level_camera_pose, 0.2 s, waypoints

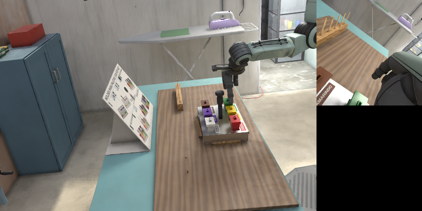R 247 591 1263, -3 100 5, 2 -5 100, 82, tips 19 -13 148, 20 125 148, 8 53 90, -14 48 80. Base. Camera 724, -5 44 90, 99 12 0
R562648566497600505502495600082t500500500i500500500m500500500r500500500 B500500500

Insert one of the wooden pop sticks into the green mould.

R560647568497600505498495600069t501510501i500488502m500500499r500500499
